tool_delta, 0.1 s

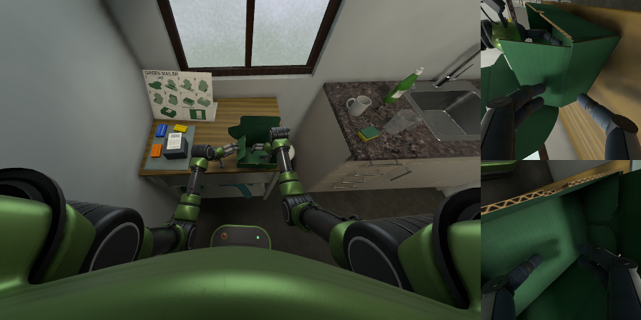R 102 823 479, -58 79 20, -75 -61 24, 54, tips 0 -38 146, 12 33 146, -12 33 147. L -34 778 477, 77 42 48, -48 87 2, 49, tips 0 34 145, 12 -31 146, -12 -33 147. Base. Camera 864, 0 88 47, 100 0 0

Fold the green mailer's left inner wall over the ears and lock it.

R502493508499501501525t500475499i500500500m500500500 L508492516480496513502t500500500i500497501m500500500
